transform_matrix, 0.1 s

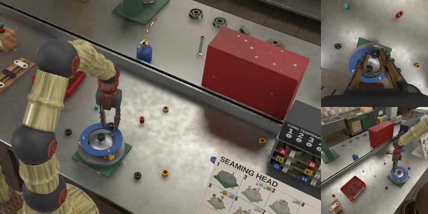R 463 190 126, 1 1 -100, 57 -82 0, 37. Base. Camera -287 -689 1467, 52 44 -73, 68 -73 5
matrix: 0.819 0.573 0.006 0.463 0.573 -0.819 0.006 0.190 0.008 -0.002 -1.000 0.126; gripper: 0.037
base: 0.000 0.000 0.000

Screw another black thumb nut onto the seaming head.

matrix: 0.821 0.570 0.001 0.464 0.570 -0.821 0.005 0.190 0.004 -0.003 -1.000 0.125; gripper: 0.046
